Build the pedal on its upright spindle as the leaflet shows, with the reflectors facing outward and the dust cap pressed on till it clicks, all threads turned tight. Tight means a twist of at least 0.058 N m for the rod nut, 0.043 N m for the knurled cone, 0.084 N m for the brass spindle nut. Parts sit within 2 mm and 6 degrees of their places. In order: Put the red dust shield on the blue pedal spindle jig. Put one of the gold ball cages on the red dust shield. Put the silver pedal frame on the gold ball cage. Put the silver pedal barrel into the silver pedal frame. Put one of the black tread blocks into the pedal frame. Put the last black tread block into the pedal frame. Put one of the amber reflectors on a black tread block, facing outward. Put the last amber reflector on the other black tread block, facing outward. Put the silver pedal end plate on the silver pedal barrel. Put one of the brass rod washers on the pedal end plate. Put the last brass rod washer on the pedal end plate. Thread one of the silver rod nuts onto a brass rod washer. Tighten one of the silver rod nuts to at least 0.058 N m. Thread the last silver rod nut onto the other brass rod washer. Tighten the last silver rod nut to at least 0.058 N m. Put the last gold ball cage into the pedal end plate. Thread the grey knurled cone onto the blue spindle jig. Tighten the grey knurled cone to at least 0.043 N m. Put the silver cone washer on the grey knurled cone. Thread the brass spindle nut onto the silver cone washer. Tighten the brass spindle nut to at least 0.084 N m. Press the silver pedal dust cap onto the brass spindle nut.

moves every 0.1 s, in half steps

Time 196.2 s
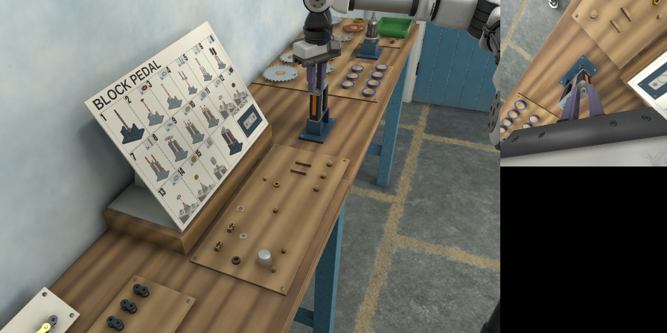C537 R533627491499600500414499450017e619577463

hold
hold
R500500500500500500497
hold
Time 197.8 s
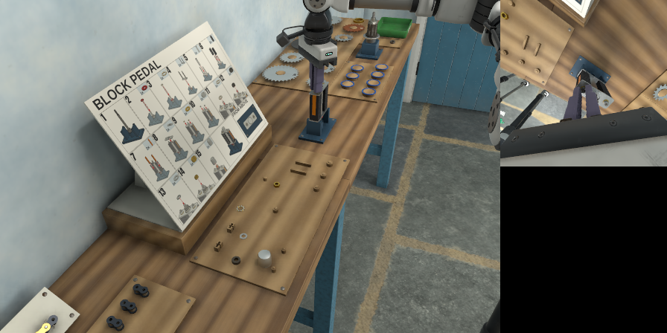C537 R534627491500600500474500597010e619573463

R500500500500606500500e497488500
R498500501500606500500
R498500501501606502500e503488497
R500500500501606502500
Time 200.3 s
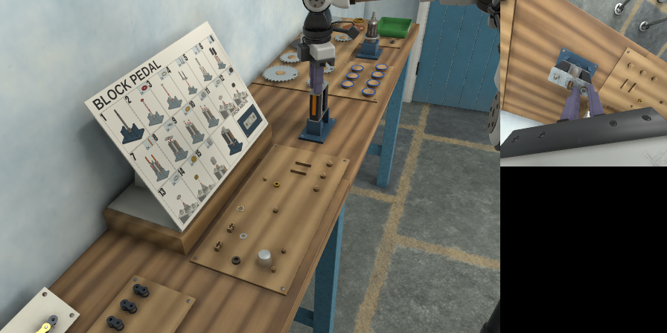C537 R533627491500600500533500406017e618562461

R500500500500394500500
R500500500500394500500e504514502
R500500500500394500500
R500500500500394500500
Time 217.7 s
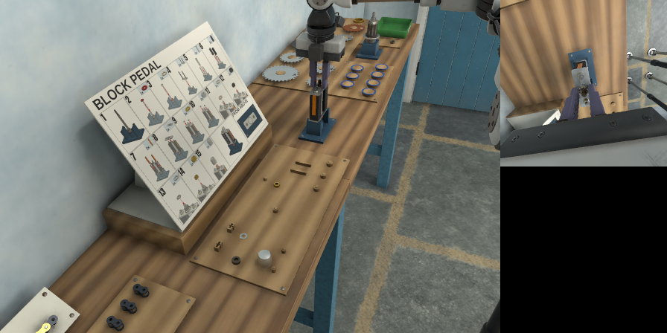C537 R536628496500600500590500457019e619566462

hold
hold
hold
hold
hold
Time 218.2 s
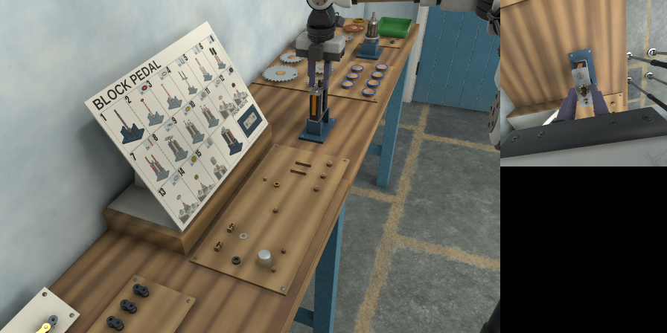C537 R536628496500600500590500457027e619566462

R500484500
R497466497500496500500
R492452483500482500500
R483450463500464500500
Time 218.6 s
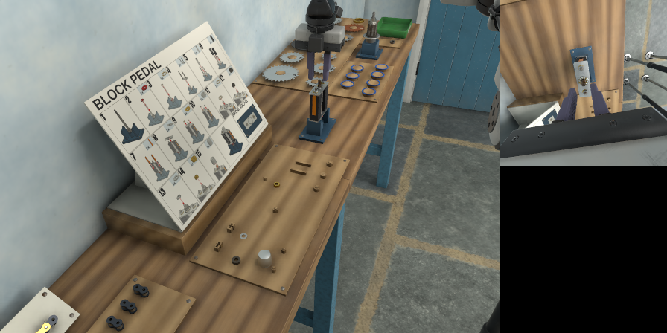C537 R535620494500600500594500466027e619563461

R471476439500444500500e492486499
R460506419500428500500e487498503
R457522411500422500500e481512508
R457526411500422500500e475518510
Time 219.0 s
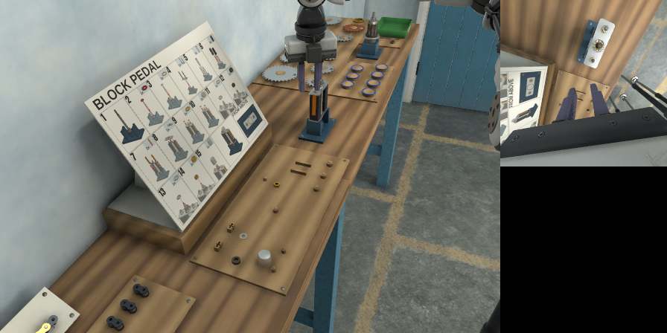C537 R527621476500600500598500519027e616563462

R459526410499424498500e470520511
R459526410499424498500e463520512
R457526411500424500500e458518511
R457526411500424500500e452518510
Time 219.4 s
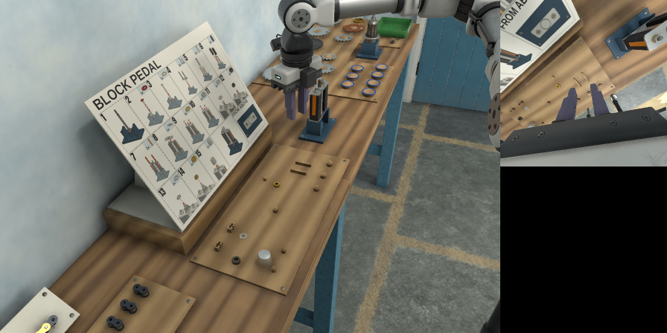C537 R519626459500600500576500565027e609567464

R459526410500424500500e445516508
R457526409500422500500e439520508
R456524410500422500500e435518506
R457526411499424498500e427518502
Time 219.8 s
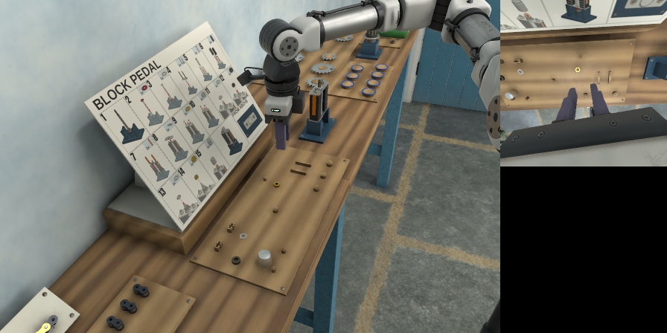C537 R508632437500600501520499598027e595570466

R457526411499424498500e425518499
R459526410500424500500e425520496
R459524410500424500500e421518491
R457526411500424500500e416516485
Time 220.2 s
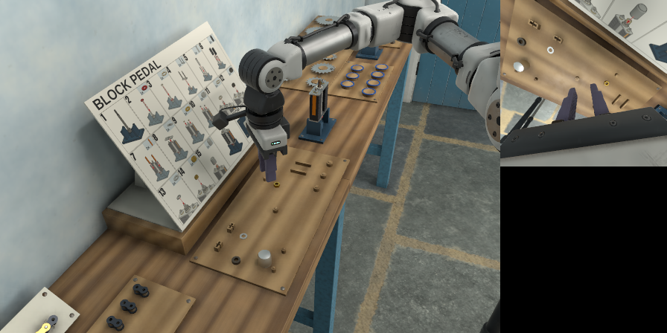C537 R499638417500600501462500593027e578574464

R457526411500424500500e414516479
R457524411500422500500e413516475
R457524409500422500500e414516469
R459526410500424500500e414516464
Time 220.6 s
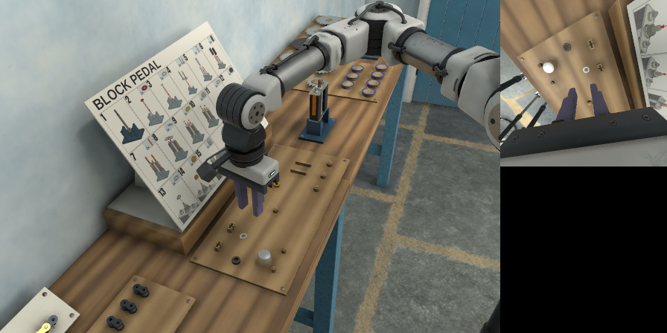C537 R490643397500600501417500556027e559578459

R460526414500428500500e422516460
R464526424498434501500e430516461
R475526446500448500500e451518470
R485522468500464500500e471510480
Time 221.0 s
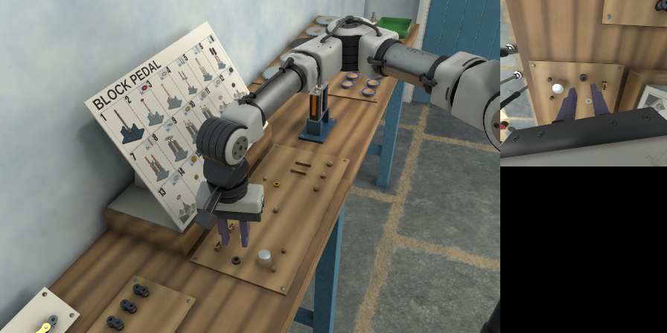C537 R483649383500600501401500514027e544581450

R493516485498482501500
hold
R500500500500500500500
hold
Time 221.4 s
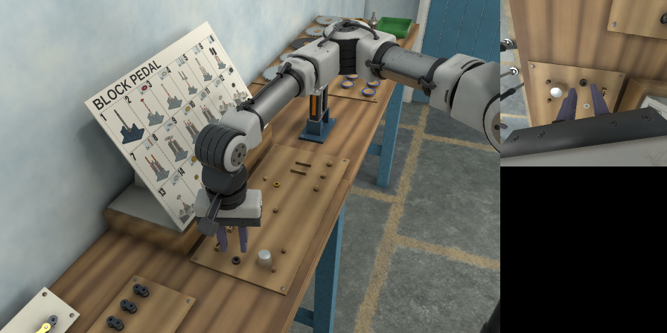C537 R483650382500600500400500509027e542582449

hold
hold
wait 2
R500508500
R501516502
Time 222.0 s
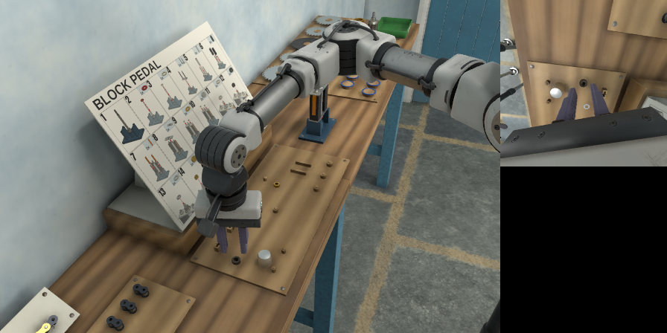C537 R483651382500600500400500510027e542582449

R500528500
R500534500
R500530500
R500520500
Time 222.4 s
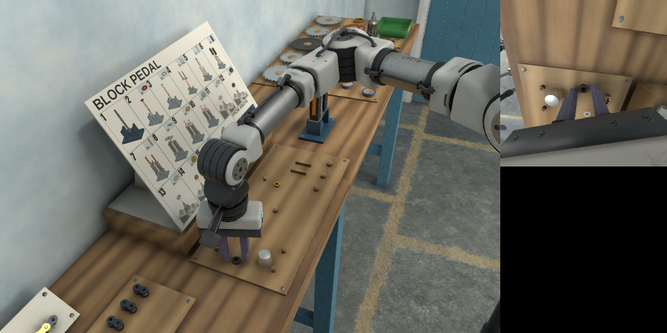C537 R483657382500600500400500510027e542586449

R500512500
R500508500
hold
hold
R500500500500500500496
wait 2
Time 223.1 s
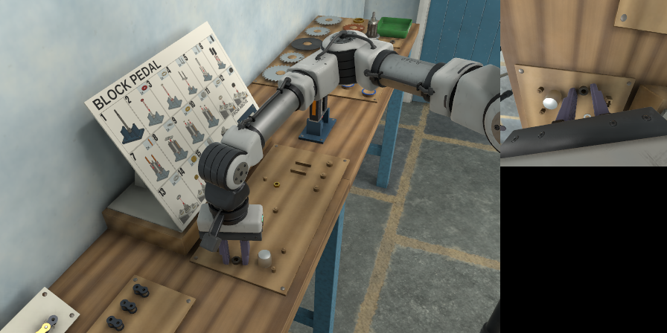C537 R483659382500600500400500510027e542587449

hold
hold
R500500500500500500496
hold
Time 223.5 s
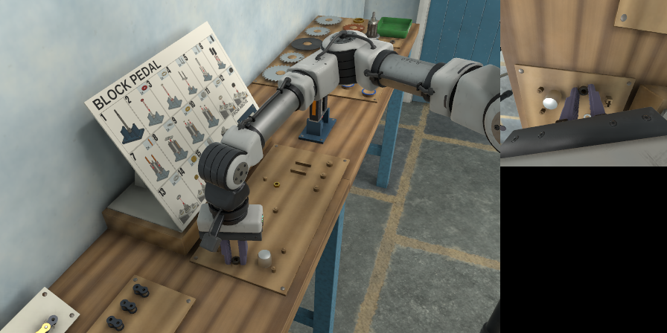C537 R483659382500600500400500510019e542587449

R500500500500500500496
hold
R500500500500500500496
hold
R500500500500500500496
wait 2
R500482500
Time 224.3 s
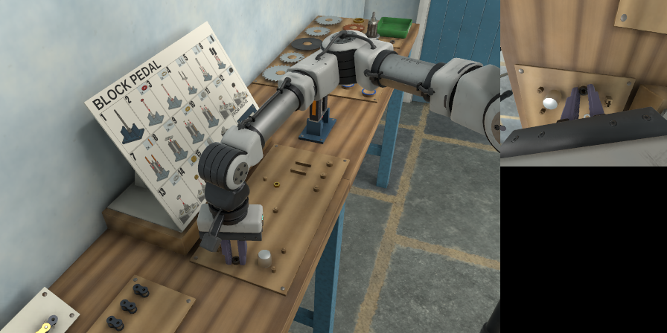C537 R483659382500600500400500510016e542587449

R501462502e503478503
R506442511500496500500e510462510
R512430524499490498500e524460517
R524440552499482498500e549468532
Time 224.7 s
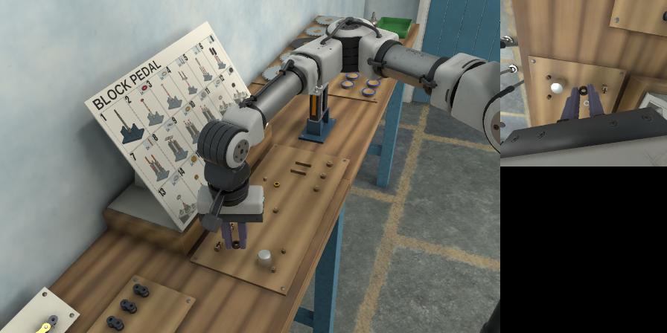C537 R484648385500600500400500506016e545581451

R536458576500478500500e571476540
R543472589500476500500e586484544
R544474590500474500500e591486540
R544476590502474499500e588486532
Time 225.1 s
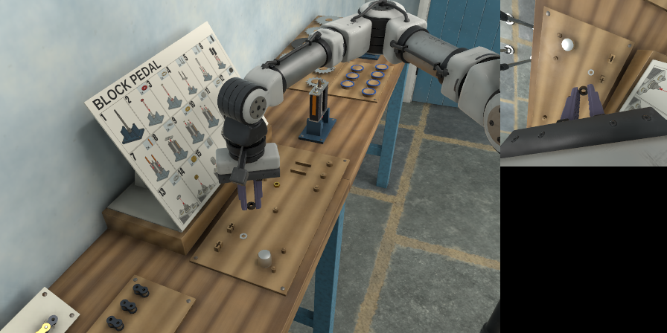C537 R491641400499600500400499490016e562576460

R544476590500476497500e585492526
R543476591499476498500e586494521
R544476590500476500500e588492517
R544476590502474499500e580490510
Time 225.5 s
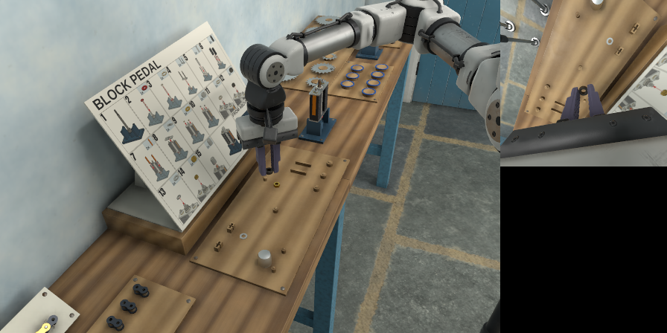C537 R502635423500600499405499469016e582575465

R544476590502474499500e576490505
R543476591500476500500e577496503
R543476591500476500500e571494499
R544478590502474499500e564496497
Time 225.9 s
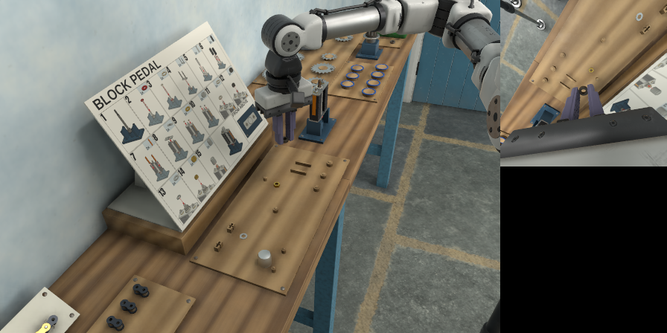C537 R510630440500600499411499454016e599573466

R544476590502474499500e557498495
R543476589500474500500e551496493
R544476590500476500500e549492491
R544474590500476500500e542496492
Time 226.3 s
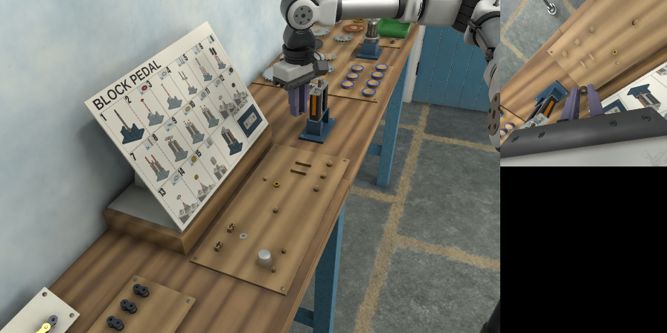C537 R521624462500600500423500436016e611572464

R544476590502474499500e535496492
R544478590502474499500e528496493
R541476590500476500500e525492493
R540478586500476500500
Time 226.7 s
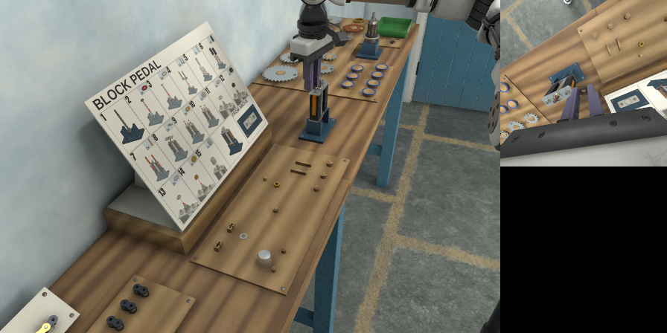C537 R530619482500600499437499422016e618572463

R539482577502478499500
R529494559502484499500
R519506539500488500500
R508508519
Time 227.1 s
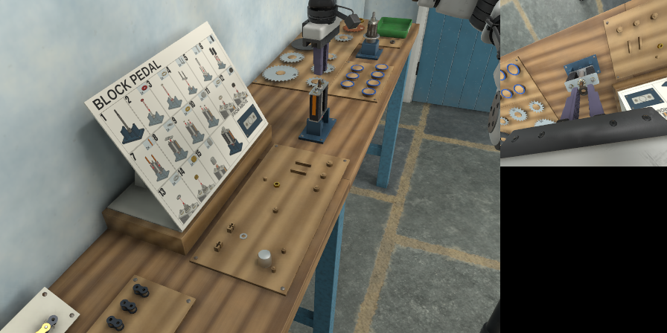C537 R537617496500600499448500415016e619572463

hold
hold
hold
hold
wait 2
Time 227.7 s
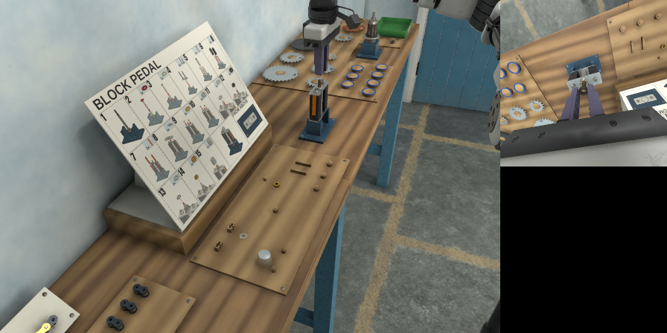C537 R537617496500600500448500414016e619573463

R498510501
R494520502e500504500
R496520501
R498516501503498500500
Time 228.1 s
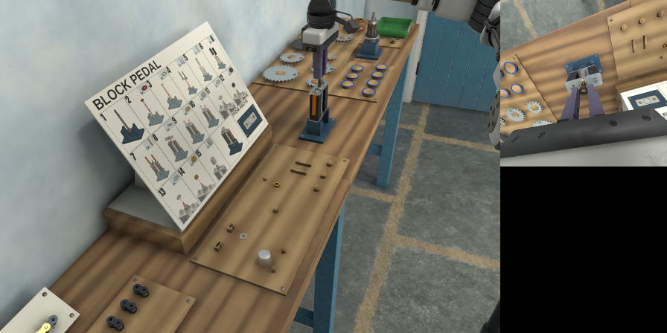C537 R536621496500600499448500414016e619573463

R500514500
R500516500500500500500
R500518500
R500518500
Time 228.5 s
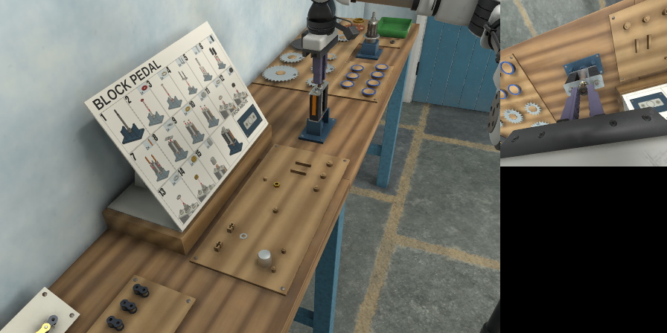C537 R536624497500600500449500414016e619576463

R500512500
R500508500
R500504500
hold
hold
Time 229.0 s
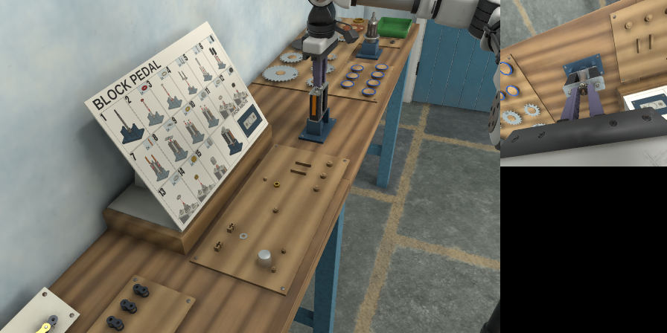C537 R536626497500600500449500414016e619577463

R500504500500542500500e500498500
R500504500500586500500
R500504500500602500500e502492499
R500504500500602500500
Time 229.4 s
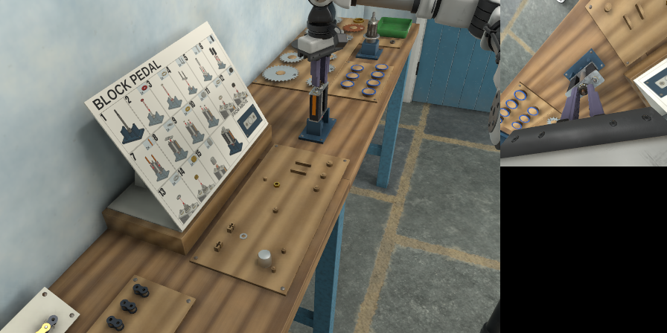C537 R536626497500600500414500449016e619576463

R500504500500602500500e502492499
R500504500500604500500
R500504500500604500500
R500504500500604500500e502494499
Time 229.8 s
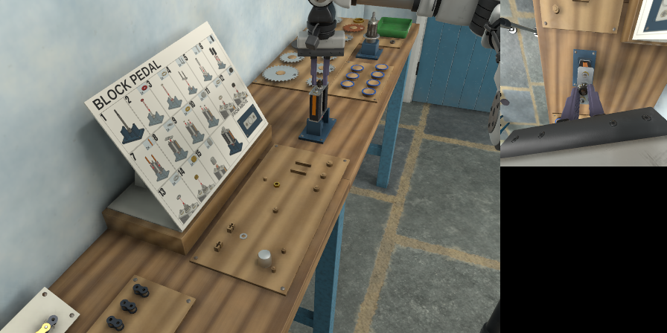C537 R536626497500600500403500524016e619575463

R500504500501604502500
R500504500501604502500e502490499
R500504500500602500500
R500504500500602500500
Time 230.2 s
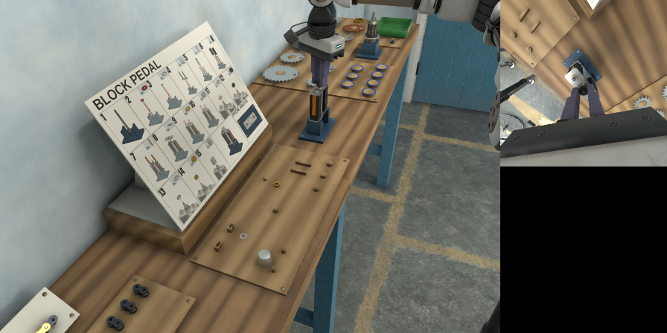C537 R537626497500600501447499585016e620573462

R500504500498604501500e502494499
R500504500498604501500
R500504500500604500500e497490500
R500502500500604500500
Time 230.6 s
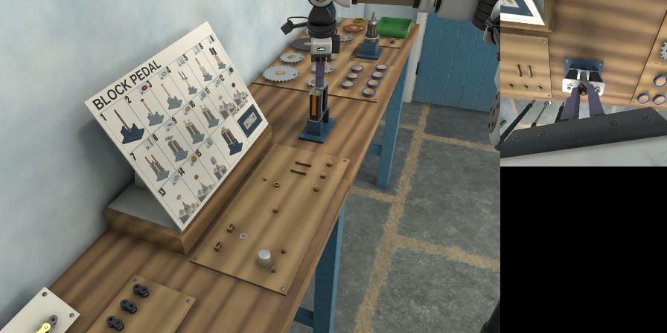C537 R537626496500600500522500598016e620571462

R500502500501602502500e502492499
R500502500501602502500
R500502500500604500500e499486498
R500502500498602501500
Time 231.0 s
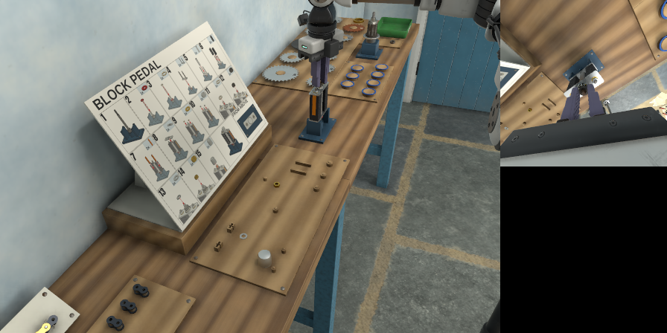C537 R537626496500600501584500554016e620569462

R500502500500602500500e499488498
R500502500500602500500
R500502500501602502500e499488498
R500502500501602502500
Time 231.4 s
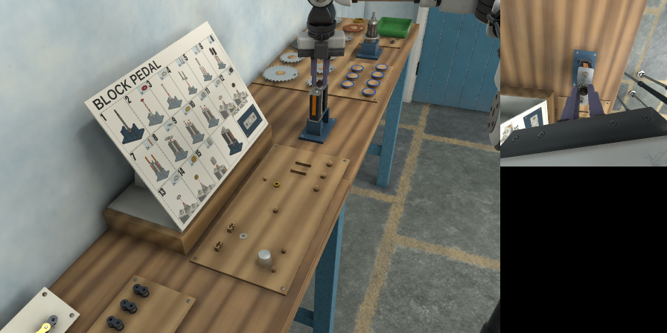C537 R536626496500600500598500480016e620567462

R500502500500602500500e500486497
R500502500498602501500
R500502500501602502500e500486497
R500500500501602502500
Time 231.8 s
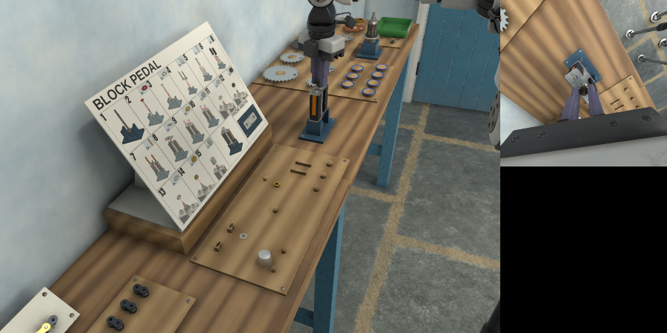C537 R536626496500600500556500417016e619564461

R500500500500602500500e497482497
R500500500500596500500
R500500500500560500500
hold
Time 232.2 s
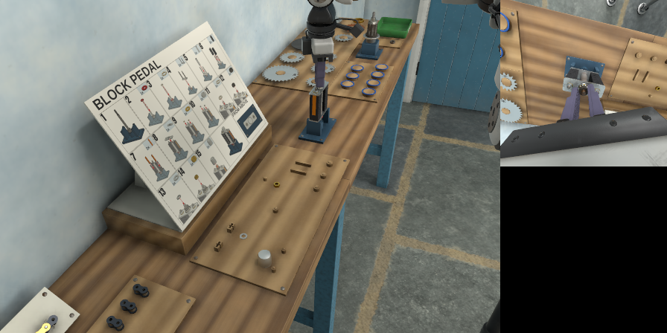C537 R536626496500600500496500400016e619561461

hold
hold
R500500500500500500510
R500500500500500500507
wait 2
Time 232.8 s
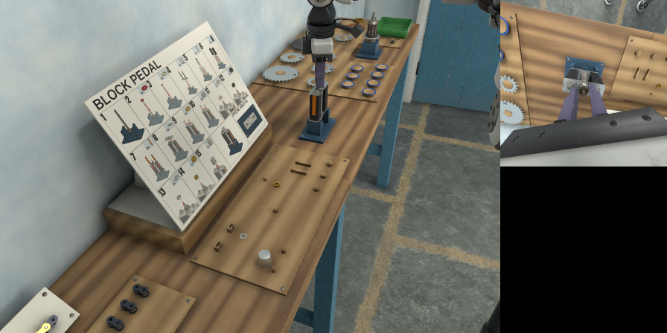C537 R536626496500600500495500400023e619561461

hold
hold
R500500500500478500500e502498499
R500498500500436500500
R500494500500406500500e501510502
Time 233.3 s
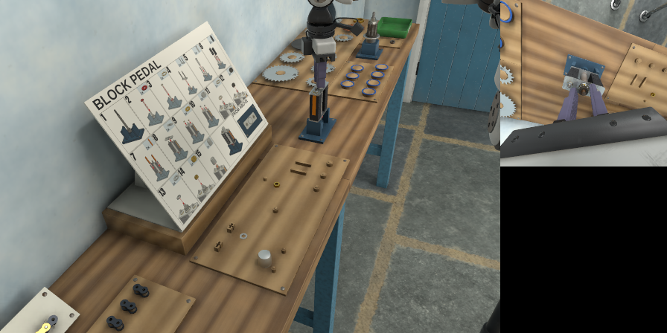C537 R536626496500600500517500401023e619562461

R500494500500396500500
R500494500500396500500e500510503
R500496500499396498500
R500496500500396497500
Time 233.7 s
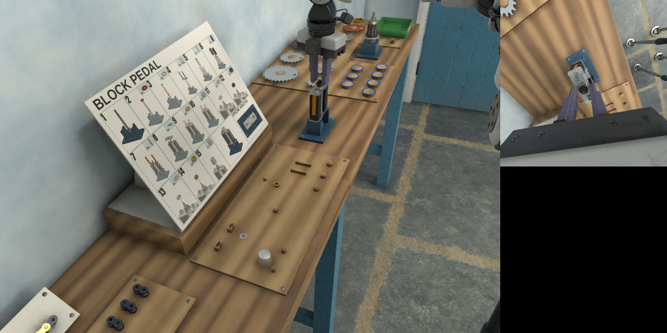C537 R536624496500600500582500442023e619564461

R500498500500396500500e501512502
R500500500500398500500
R501500502500398500500e501510502
R500500500499396498500
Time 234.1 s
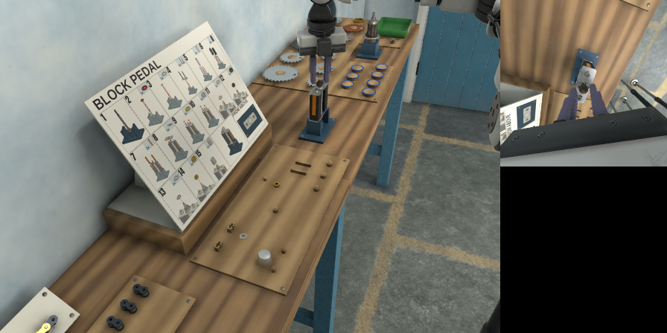C537 R536624496500600500600500507023e620567462

R500500500499396498500
R500502500500396500500e503508500
R500500500500396500500
R500500500502396499500
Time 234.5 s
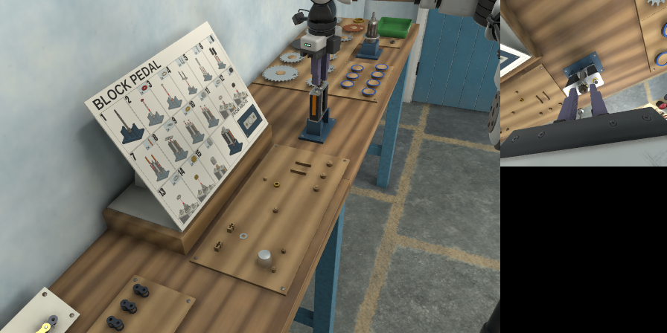C537 R537624497500600500558500582023e620570462

R500500500502396499500e497510503
R500500500499396498500
R500500500499398498500e500502500
R500502500500398500500
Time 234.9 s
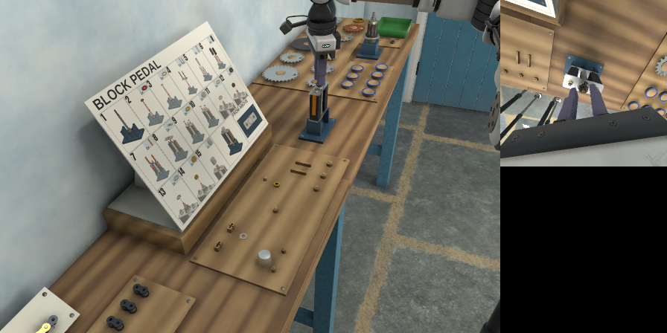C537 R537624497500600500484500599023e619572462

R500500500500396500500
R500500500500396500500e498506501
R500500500500396500500
R500502500502396499500e498506501
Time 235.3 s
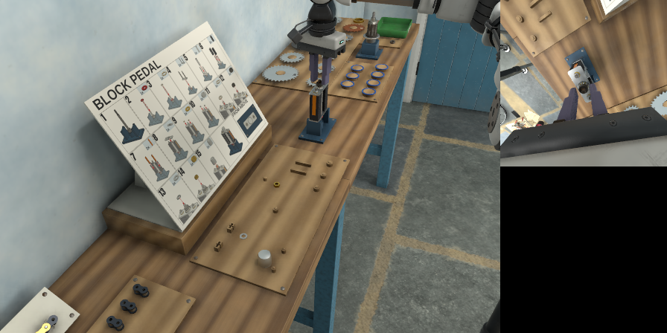C537 R537624497500600500418500558023e620574463

R500504500502396499500
R500504500499396498500e500504500
R500504500499398498500
R500504500500398500500e498508501
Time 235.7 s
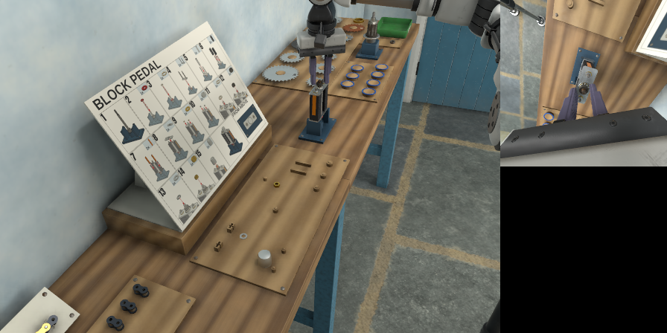C537 R537625497500600500401500484023e619575463

R499504498500396500500
R500502500500420500500e500500500
R500500500500462500500
R500500500500490500500
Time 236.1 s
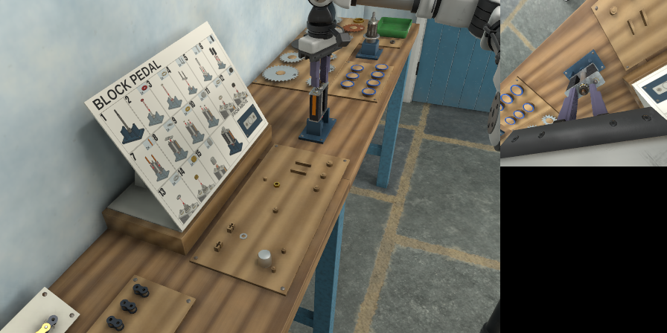C537 R537626497500600500425500434023e619576463

R500500500
hold
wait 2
R500502500500500500496
hold
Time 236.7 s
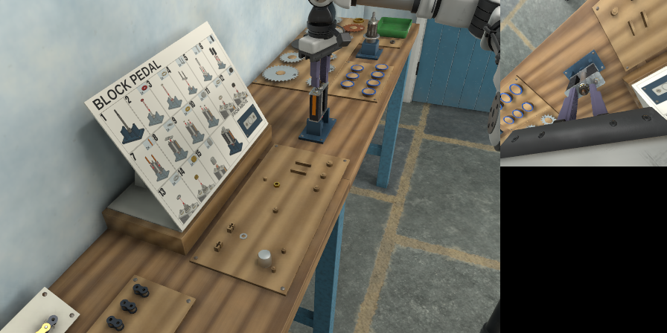C537 R537626497500600500426500433023e620576463

hold
hold
R500498500500500500496
hold
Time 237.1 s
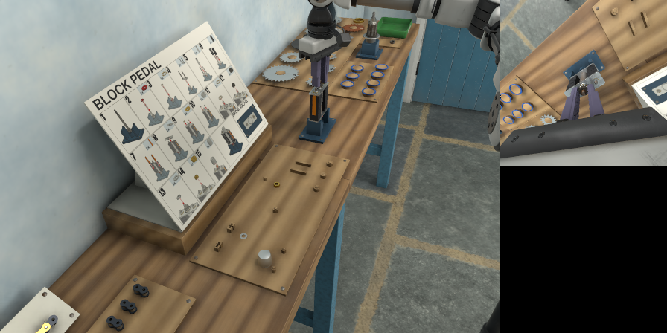C537 R536626497500600500426500433017e619576463

R500500500500500500496
hold
R500500500500524500496
R500500500500566500500
R500500500500594500500e500496500
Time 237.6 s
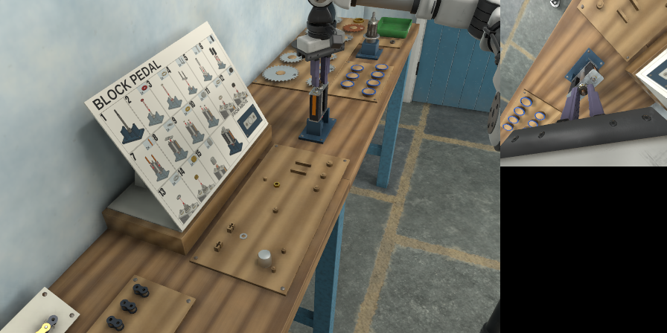C537 R536626497500600500412500452016e619577463

R500500500501602502500
R500500500501604502500e500494500
R500500500500604500500
R500500500500604500500e502492499
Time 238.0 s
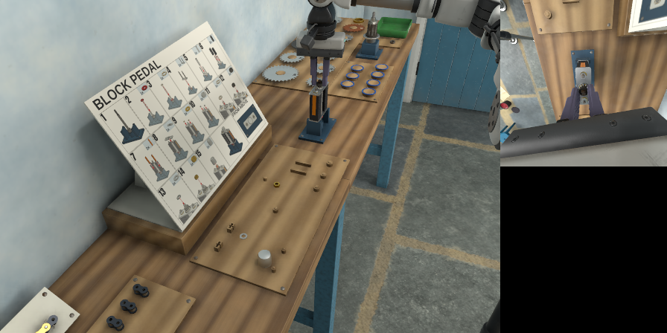C537 R536626496500600500407500537016e619576463

R500498500501604502500
R500498500501604502500e502492499
R500500500500604500500
R500500500498602501500e497488500
